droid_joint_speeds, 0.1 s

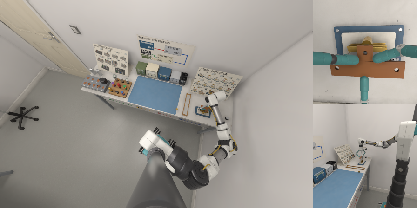R joints 55 30 -61 95 57 -105 -26, 602 -171 72, 1 -9 -100, 18 98 -9, 31, tips 0 -17 166, 19 10 166, -24 13 167. Torso joints 456. Base. Camera 24 27 1104, 28 22 -93, 61 -79 0

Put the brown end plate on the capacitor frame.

[0.04, 0.04, -0.15, -0.03, 0.04, 0.14, 0.03, 0.91, 0.000, 0.000, 0.000, 0.000, 0.000, 0.000, 0.000, 0.000, 0.000, 0.002, 0.000, 0.000, 0.00]
